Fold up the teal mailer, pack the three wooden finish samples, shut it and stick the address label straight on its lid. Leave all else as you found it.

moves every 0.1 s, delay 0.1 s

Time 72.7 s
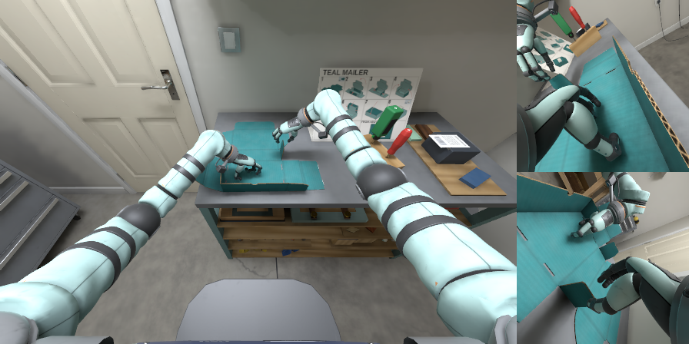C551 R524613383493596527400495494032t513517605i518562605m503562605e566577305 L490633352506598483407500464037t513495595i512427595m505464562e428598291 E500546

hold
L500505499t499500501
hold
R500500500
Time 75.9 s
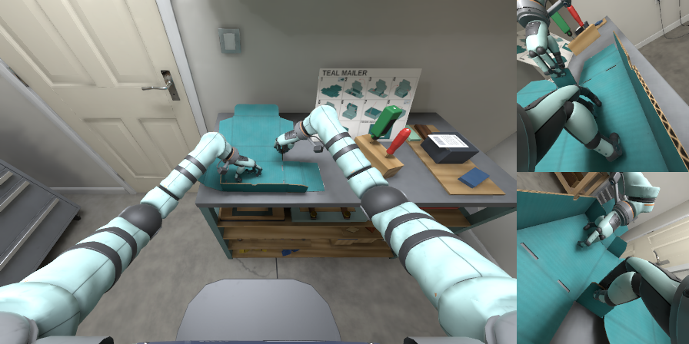C551 R522619373499597522400497508000t510534604i514544605m504545605e572590298 L490634353506599484407500464037t513495594i514427596m505464562e428598292 E500546

R491514483498516500500 Li498498500
R493516487499513500500
R495517490500510500500 Lt495496502
R497517494500506499500t507517493 Lt495496502
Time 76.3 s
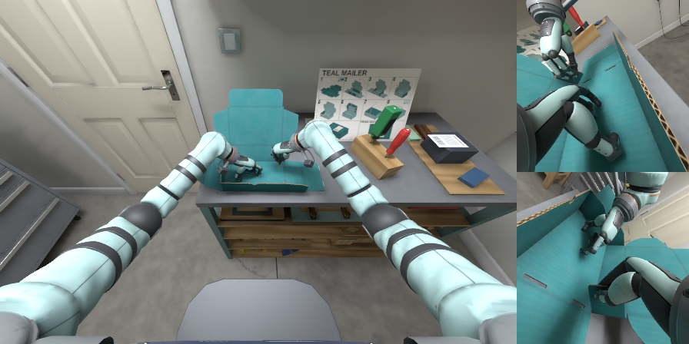C551 R519623366503598521405497530000t509534604i514544605m504545605e574598292 L490634353505599484407499464037t513494594i513427595m505464562e429598293 E500546

R498517497501502499500 Li498498501
R499517499501500498500
R501516499501500498500 Lt496496502
R501512501 Li499499501
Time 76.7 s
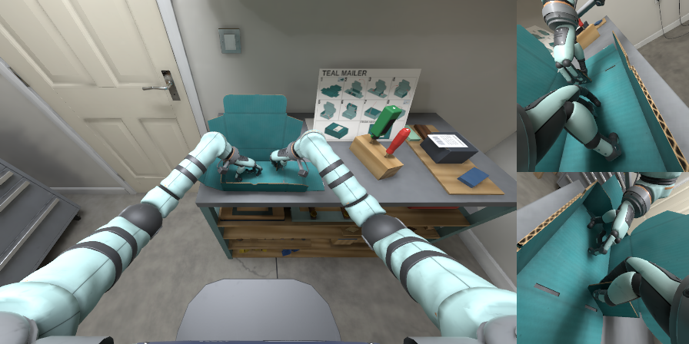C551 R518629364506597523406498535000t512534604i514544605m504544605e574602288 L490634354505599484407499464036t512494594i512426595m505464562e429598293 E500546

R501508502
Lt497497503
Ri502486494
R501508502500500499500t504521490i502483492m500494497 Lt498497503
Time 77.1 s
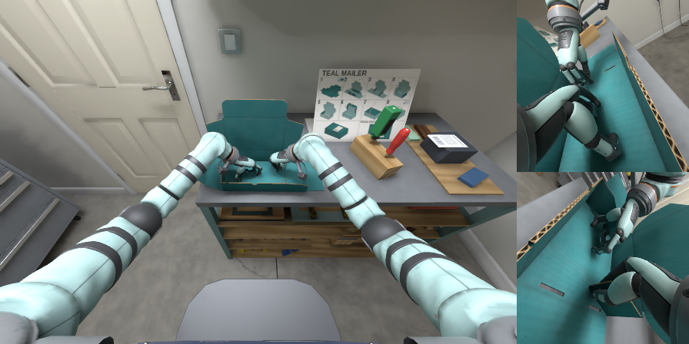C551 R518630364507597524407498536000t512534604i514544605m504544604e574603288 L490634354506599484407500464036t512494594i512426596m505464562e429598293 E500546

R501510502502500498500t506532481i499477487m500490495
R500512501504500498500t507536477i495478487m500490494 Li500499500
R500513501505500497500t506535477i497475485m501489494
R501514501505500497500i497475484 Lt499497502
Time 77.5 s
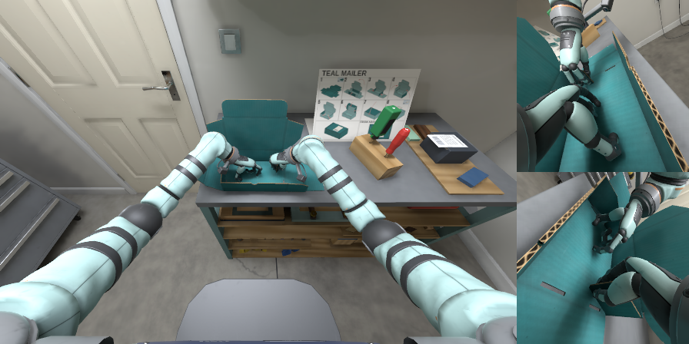C550 R518631364509595529407497536000t512535604i518544605m502543604e574604287 L490634354505599484407499464036t512494595i512426596m505464562e429598294 E500546

R501514502
Li500501500
Lt499498502
hold
L499509502i500501501
L500497503t500498502
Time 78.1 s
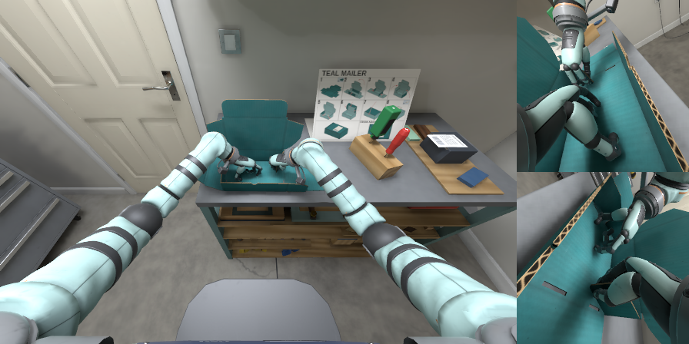C550 R518631364510594534407497536000t512535603i518543605m504543604e575606285 L490634354505599484407499464036t512494594i512426595m505464562e429598294 E500546

L501483504
L500466504500499497500t500500501
L496455502500497496500t500501499i500500499e490490505
L491449501500493495500t500502498e485489504
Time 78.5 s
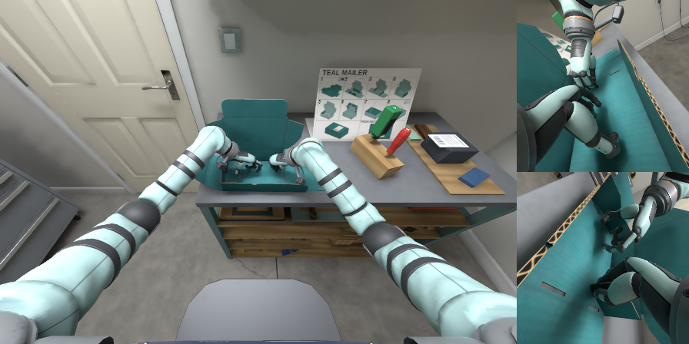C551 R518631363510594533407497536000t512535603i518544605m504543604e575606284 L490627354507598484407500464035t512493596i512427596m505464562e427595294 E500546

L486448499500490495500e479489502
L474456497501488494500
L461467496503487493500
L448478494505485493500
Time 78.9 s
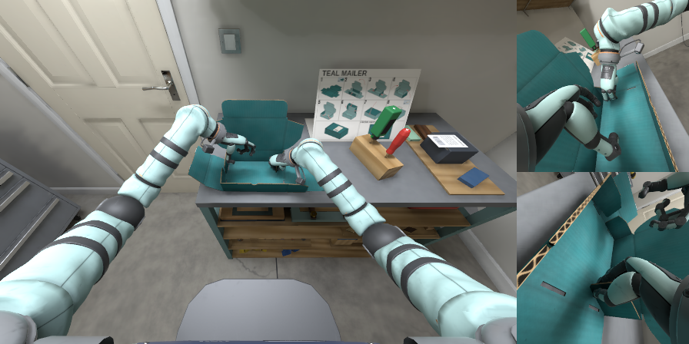C551 R518631363510594533407497536000t512535603i518543605m504543604e575606284 L483606354516598488413508451036t513494595i513427595m505464562e417592294 E500546

L440486493506483493500e458513464
L438492494506483493500e464515460
L440497496506485494500e471513461
L444505501505487495500e480511465
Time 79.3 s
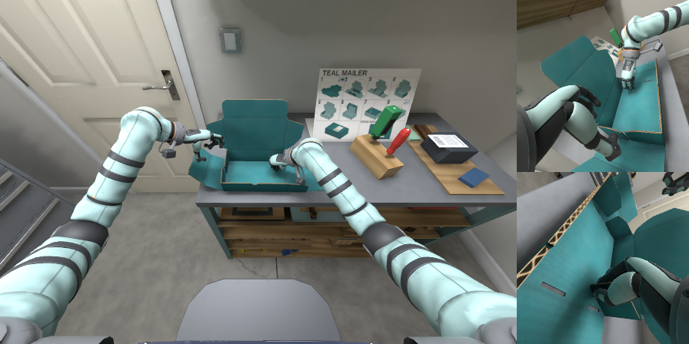C551 R518631363510594533407497536000t512534603i518543605m504543604e575606284 L459598351528596502429523433036t513495594i513427595m505464562e401597280 E500546

L448513506503489496500e488511471
L452521510503491496500
L453526513502492497500
L453528514502492497500
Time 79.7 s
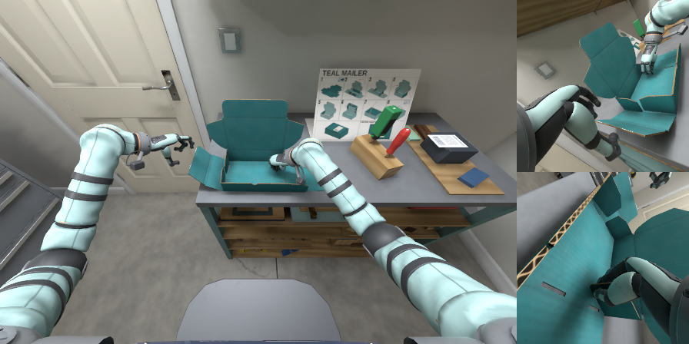C551 R518631364510594533407497536000t512534603i518543605m504543604e575606284 L436603353534593514443532424036t513495594i512427595m505464562e395602267 E500546

L457526513502492497500
L474517509
L492507504
L500501502500499501500
